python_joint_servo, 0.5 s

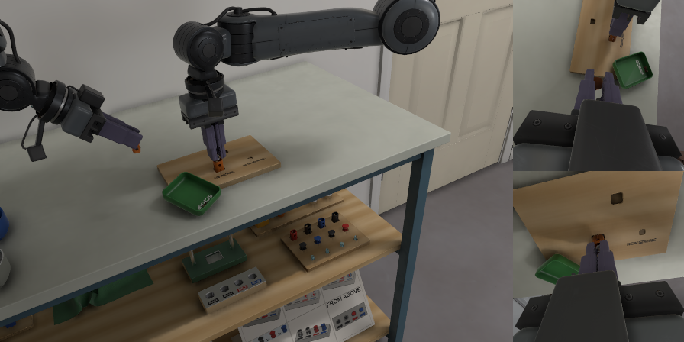R joints -4 -1 -32 97 -36 -95 96, 314 -1 54, 0 0 -100, -49 -87 0, 7. L joints 57 37 -86 77 -63 25 6, 410 110 120, -35 -63 -69, -88 48 0, 14. Torso joints 582. Base. Camera -183 527 478, 51 -66 -55, -83 -56 -9
right.servo_j([-0.072, -0.022, -0.553, 1.695, -0.624, -1.665, 1.681])
right.gripper.move(0.007)
left.servo_j([0.994, 0.646, -1.497, 1.341, -1.098, 0.433, 0.100])
left.gripper.move(0.014)
torso.move(0.582)
base.move(0.000, 0.000, 0.000)

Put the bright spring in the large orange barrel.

right.servo_j([-0.064, -0.011, -0.565, 1.677, -0.618, -1.643, 1.689])
right.gripper.move(0.034)
left.gripper.move(0.000)
